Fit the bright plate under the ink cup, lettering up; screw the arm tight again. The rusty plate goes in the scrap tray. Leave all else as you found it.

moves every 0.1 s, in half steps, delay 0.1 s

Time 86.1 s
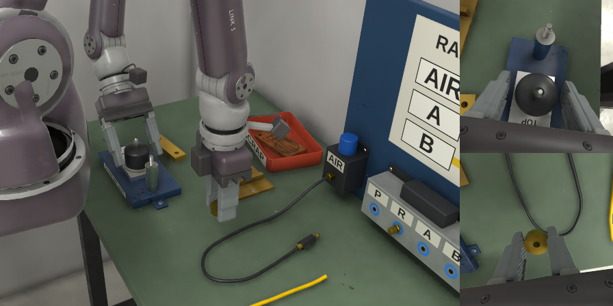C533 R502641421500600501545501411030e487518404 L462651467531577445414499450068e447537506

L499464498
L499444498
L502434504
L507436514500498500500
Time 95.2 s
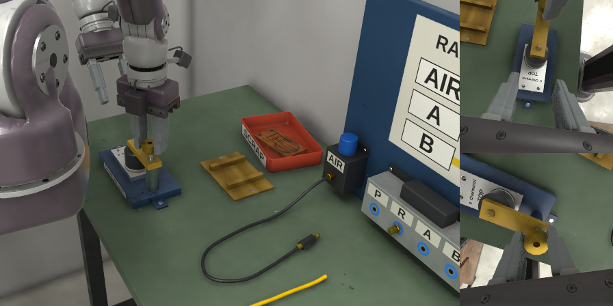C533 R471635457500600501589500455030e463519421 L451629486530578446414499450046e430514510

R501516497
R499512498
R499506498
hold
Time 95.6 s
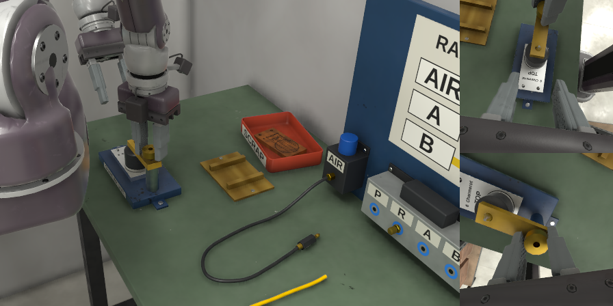C533 R471638456500600501589501455031e463521422 L451628486530578446414499450046e430514510

hold
R502500499499546498500
R502502499499592498500
R502502499499608498500
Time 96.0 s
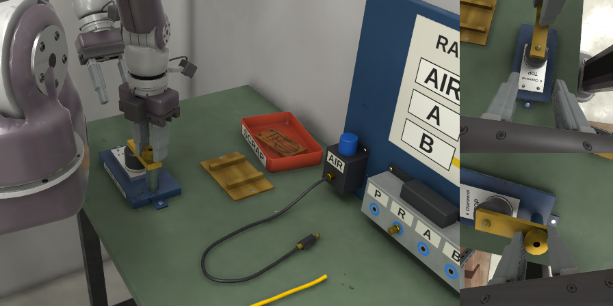C533 R471638456500600501570501429030e463521422 L450628486530578446414499450046e430514510

R502502499499610498500
R500502500499612498500
R500502500499612498500
R500502500500612500500
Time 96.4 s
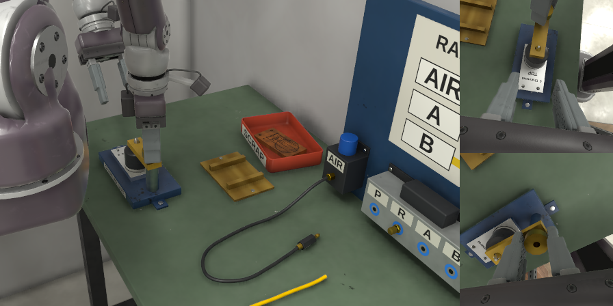C533 R471638456500600501506501400030e463521422 L451628486530578446414499450046e430514510

R500502500500612500500
R500502500499612498500
R500502500500612500500
R501502502500612500500
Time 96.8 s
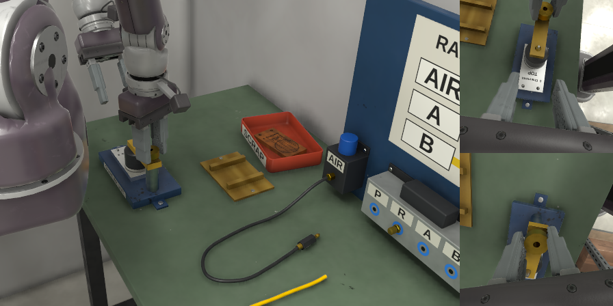C533 R471638456501600501424501435030e463521422 L450628486530578446414499450046e430514510

R501502502500612500500
R501502502500612500500
R501502502500612500500
R501502502500612500500
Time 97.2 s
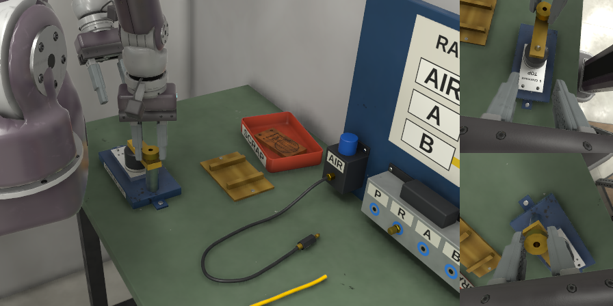C533 R471638456501600500401501511030e463521422 L450628486530578446414499450046e430514510

R502502504502612499500
R502502504502612499500
R502502504502612499500
R504502503502612499500
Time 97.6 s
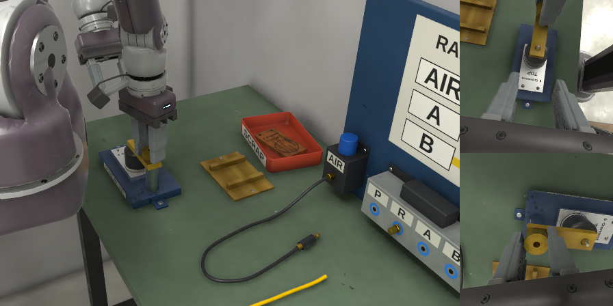C533 R470638456501600500433500574030e463521422 L450628486530578446414499450046e430514510

R504502503502612499500
R504502503502610499500
R504502503502612499500
R503502501502612499500
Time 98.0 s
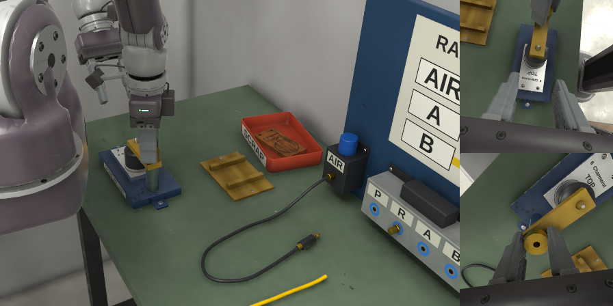C533 R470638456500600500519500598030e463521422 L450628486530578446414499450046e430514510

R504502500501612497500e498506496
R504502500499610498500
R504502500500612500500
R504502500499612498500
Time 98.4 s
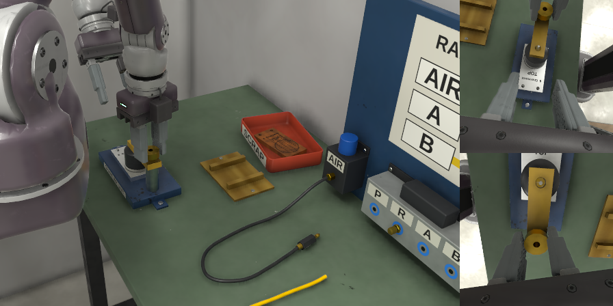C533 R470638456500600501579500561030e463521422 L450628486531578446414499450046e430514509

R504502498499604498510
R502502499500566500500
R501502497500524500500
R501498497499504498500
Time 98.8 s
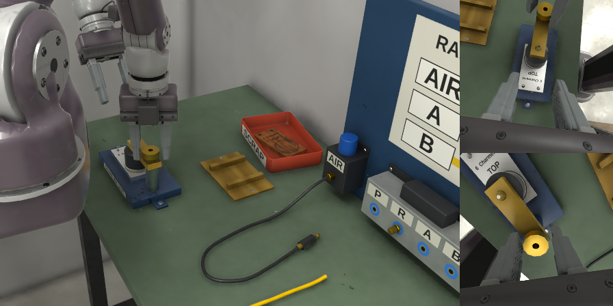C533 R471639457500600501600500506040e463522422 L451629486530578446414499450046e430514509

R498496496499492498500
R498498496500454500500
R498498496500414500500
R499498498500394500500
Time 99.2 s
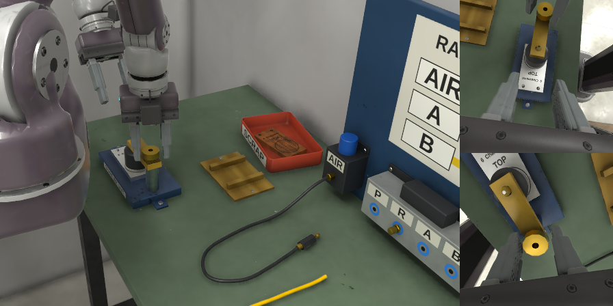C533 R471639457500600500596499528040e463522422 L451628486530578446414499450046e430514509

R499498498500390500500
R501500497500390500500
R499498498500390500500
R499498498500390500500
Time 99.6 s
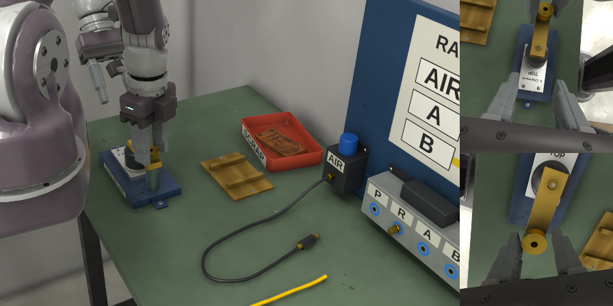C533 R471639457501600500536499593040e463521422 L451629486530578446414499450046e430514509

R498498496500388500500
R500498496500390500500
R499498498500390500500
R499498498498390501500
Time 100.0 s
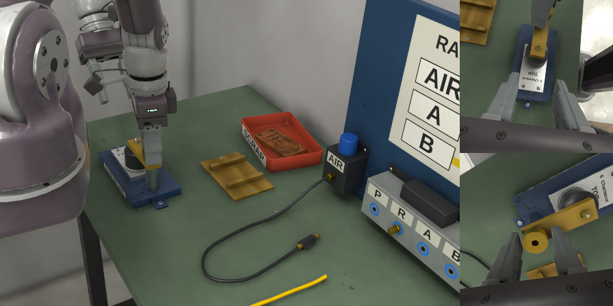C533 R471638457501600501456500590040e463521422 L451628486530578446414499450046e430514509

R499500498498390501500
R501500497500390500500
R500498496500388500500
R498498496500388500500
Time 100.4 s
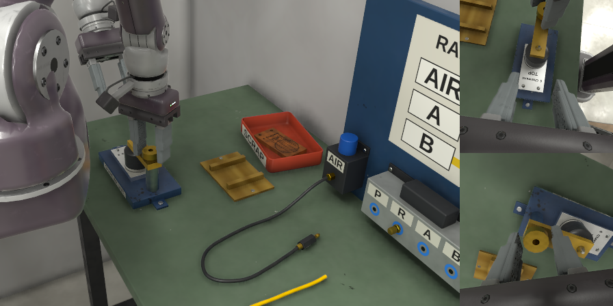C533 R471639456501600501404501528040e463521423 L451629486530578446414499450046e430514509

R499498498500390500500
R499498498500390500500
R499498498500390500500
R499498498500390500500e497504495 Le501500502
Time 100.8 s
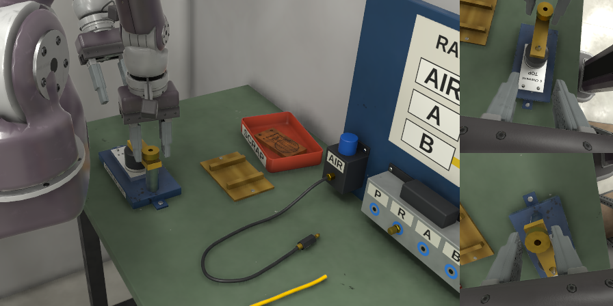C533 R471638456501600501409501459040e463521423 L451629486530578446414499450046e430514509

R499498498500388500500
R498498496500388500500
R499498498500390500500
R499498498500390500500
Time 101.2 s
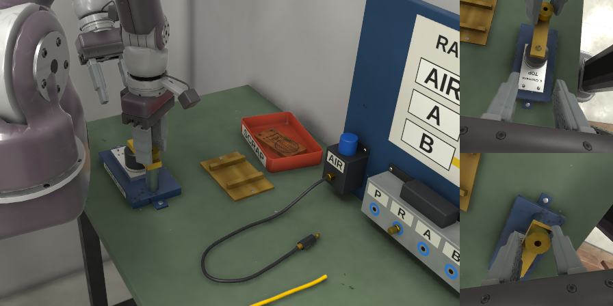C533 R471638456501600501479501402040e463521422 L451628486530578446414499450046e430514509

R501498497500390500500
R501498497500390500500
R498500496500390500500
R498498496500390500500
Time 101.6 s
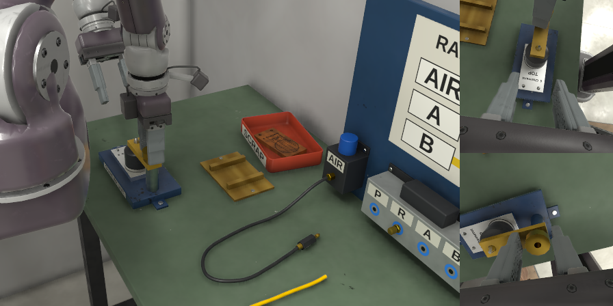C533 R471638456501600500557500418040e463521422 L451629486530578446414499450046e430514509

R498498496500398500500
R499498498500436500500
R499500498500476500500
hold
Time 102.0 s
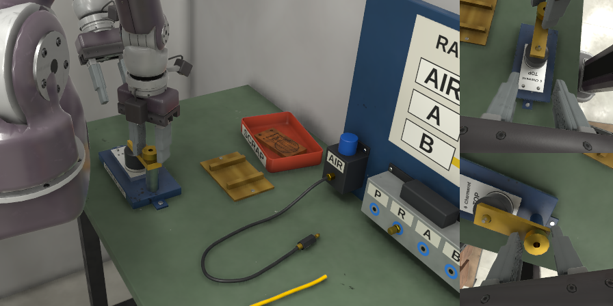C533 R471638456501600500589499455040e463521422 L451629486530578446414499450046e430514509

R499498498501500502460
hold
hold
hold
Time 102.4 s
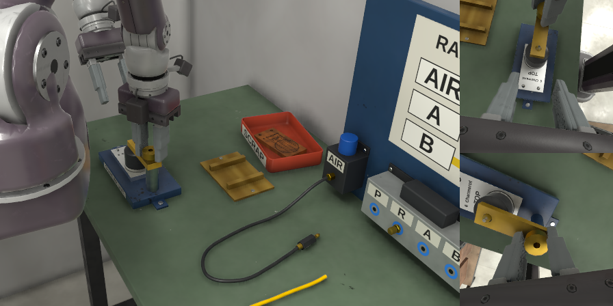C533 R471638457500600501589500455030e463521422 L451629486530578446414499450046e430514509

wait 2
R500498496502546499500
R500498496502592499500
R498498496499610498500
R498498496499612498500
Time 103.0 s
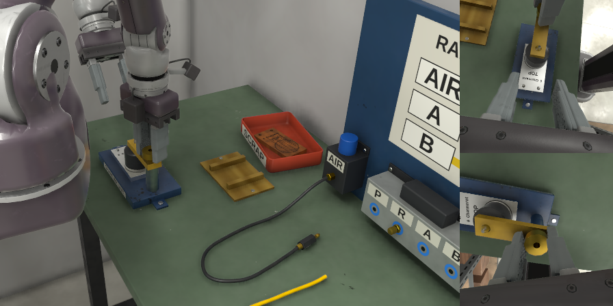C533 R471638456500600501570501429030e463521422 L451629486530578446414499450046e430514509

R497498499499612498500
R497498499499610498500
R497498499499610498500
R498498501500610500500
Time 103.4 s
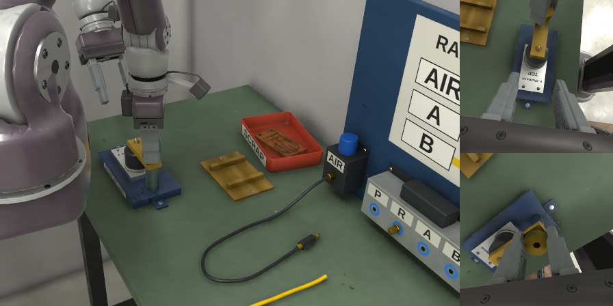C533 R471638456500600501495501400030e463521422 L451628486530579446414499450046e430514509

R496498502500610500500
R497498504499612498500
R497498504500612500500
R498498505500610500500
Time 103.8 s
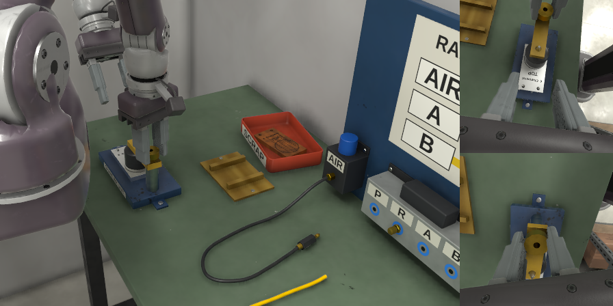C533 R471639456501600501417501444030e463521422 L451628486530579446414499450046e430514509

R500498504500610500500
R500498504502610499500
R501498506502610499500
R503498505502610499500
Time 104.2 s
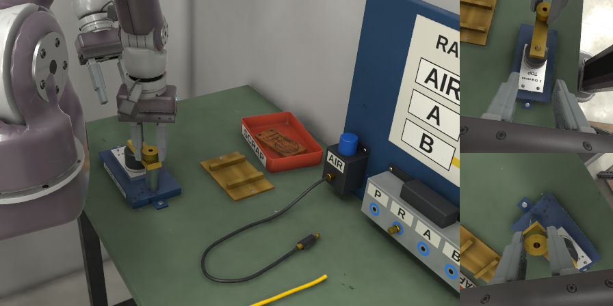C533 R470639455501600500402501522030e463521422 L450628486530578446414499450046e430514509

R503498505502612499500e500506496 Le501500502
R504498505502612499500
R504498505502610499500
R506498504501610497500
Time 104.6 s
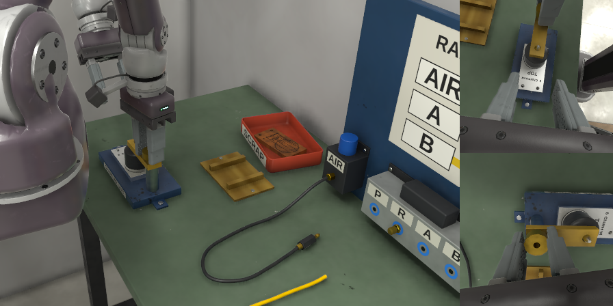C533 R470639456500600500450500587030e463521422 L450628486531578446414499450046e430514510

R506498504501610497500
R505498502501610497500
R507498501499610498500
R506498499499610498500
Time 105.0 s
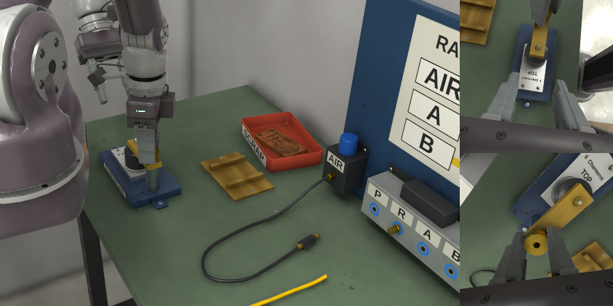C533 R470639456500600501519499598030e463521422 L450628486531578446414499450046e430514510

R506498499499610498500
R505498497499612498500
R505498497499610498500
R505498496499602498510
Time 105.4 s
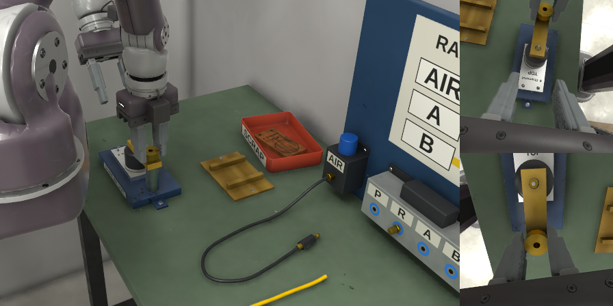C533 R470639457500600501585500552030e463521422 L450628486530578446414499450046e430514510

R503498496499564498500
R503498496499524498500
hold
R499498498500492500500
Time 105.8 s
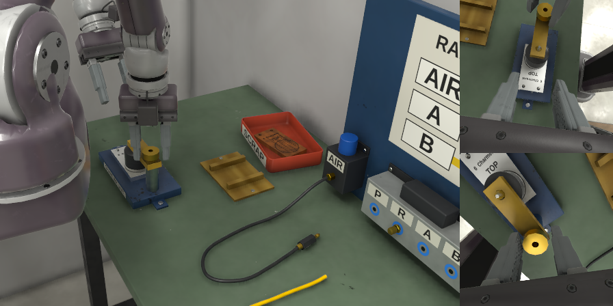C533 R471639456500600501600499505040e463521422 L451628486530579446414499450046e430514510

R497498499500454500500
R499498498500412500500
R498500496500392500500
R500500496500390500500
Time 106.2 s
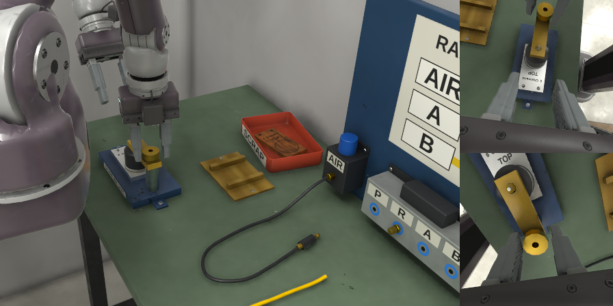C533 R471639457501600501593499538040e463521422 L451629486530578446414499450046e430514510

R499498498500390500500
R499498498500390500500
R499498498500390500500
R501498497500390500500
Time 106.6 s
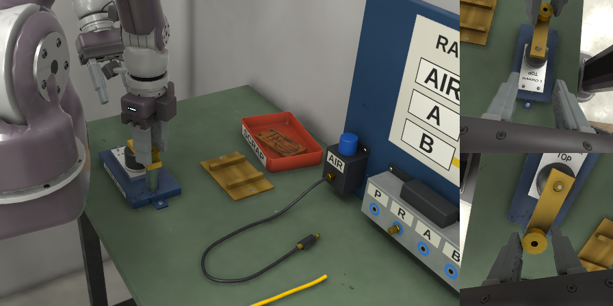C533 R471639456501600501526499597040e463521422 L451629486530578446414499450046e430514510

R500498496500390500500
R498498496500390500500
R499498498500390500500
R499500498500388500500
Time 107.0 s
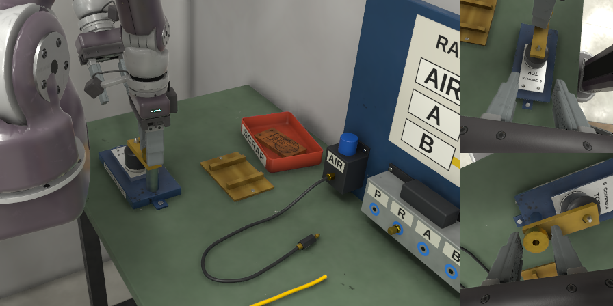C533 R471639456501600501447500585040e463521422 L451629486530578446414499450046e430514510

R499500498500390500500
R499498498500390500500
R499498498500390500500
R499498498500390500500
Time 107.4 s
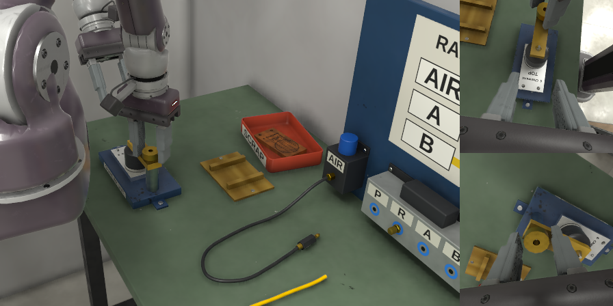C533 R471639456500600501404500529040e463521423 L451629486530578446414499450046e430514510

R499498498499390498500
R499498498499388498500
R498498496500390500500
R500498496500390500500
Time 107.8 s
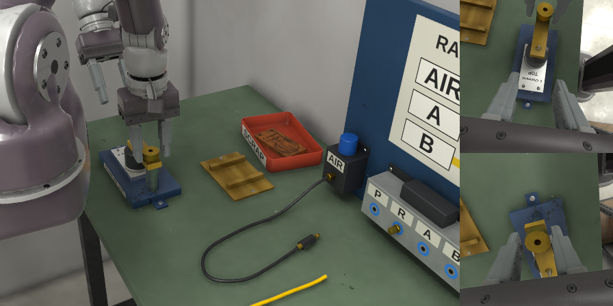C533 R471639457501600501414501449040e463521423 L451629486530578446414499450046e430514510

R501498497500390500500
R499500498500390500500e500504496 Le501500502
R499500498500390500500
R499498498500388500500
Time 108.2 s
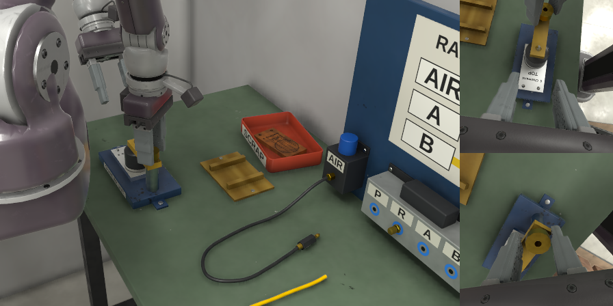C533 R471639456501600501478501402040e463521422 L451629486530578446414499450046e430514510

R498498496500390500500
R498498496500390500500
R499498498500390500500
R499498498500396500500
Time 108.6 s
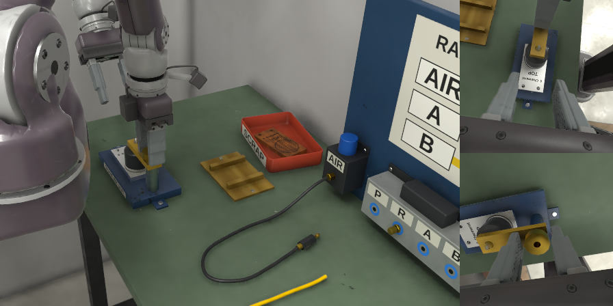C533 R471639456501600501557500418040e463521422 L451629486530578446414499450046e430514510

R499498498500434500500
hold
hold
R501498497501500502460
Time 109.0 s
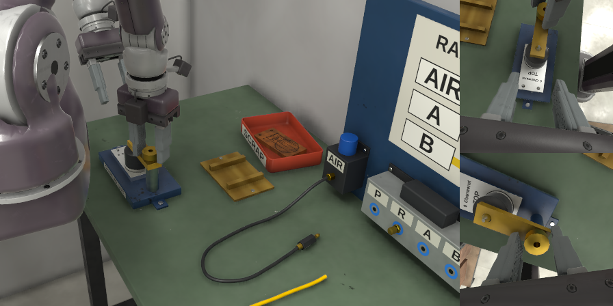C533 R471639456501600500589499455040e463521423 L451629486530578446414499450046e430514510

hold
hold
hold
hold
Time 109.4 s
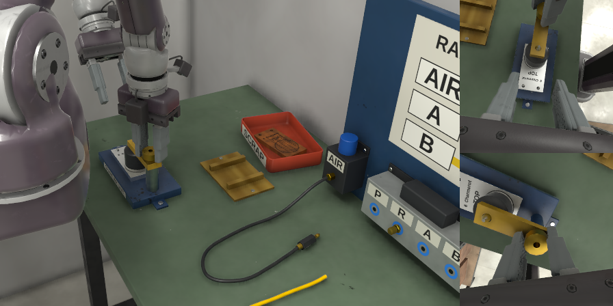C533 R471639456500600501590500455030e463521422 L450629486530578446414499450046e430514510

hold
R499498498500546500500
R499498498500592500500
R499498498500610500500
R499498498500610500500
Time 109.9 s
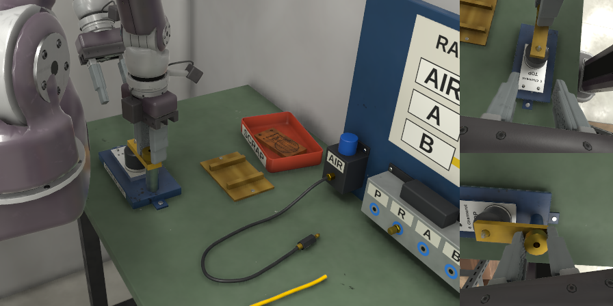C533 R471639456500600501554501416030e463521422 L451628486530578446414499450046e430514510

R499498498500610500500
R497498499499610498500
R498498501499610498500
R498498501499610498500
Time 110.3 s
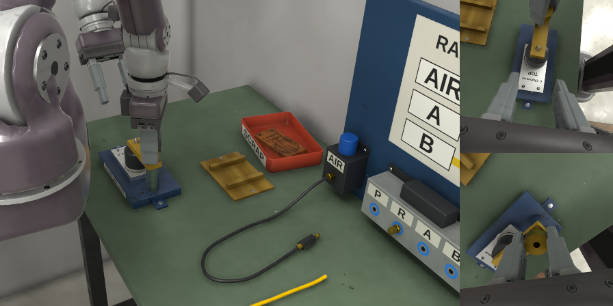C533 R471639456500600501475501403030e463521423 L451628486530579446414499450046e430514510

R498498501500610500500
R499498503500610500500
R499498503500610500500
R499498503500610500500
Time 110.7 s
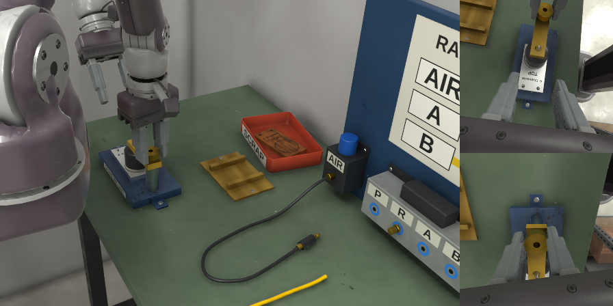C533 R471639456500600501417501444030e463521423 L450628486530578446414499450046e430514510

R500498504500610500500
R500498504500612500500
R502498504499610498500
R502498504501610497500e497506495 Le501500502
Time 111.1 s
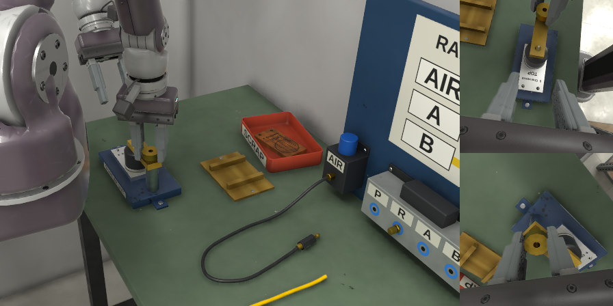C533 R470639456500600500405500532030e463521423 L450628486530578446414499450046e430514510

R502498504501610497500
R504498503501612497500
R504498503499610498500
R504498503499610498500
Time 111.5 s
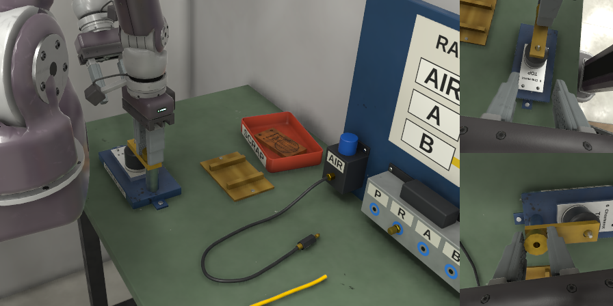C533 R470639456500600501450499587030e463522422 L450628486530578446414499450046e430514510

R505498502499610498500
R505498502499610498500
R504498500499610498500
R504498500499612498500
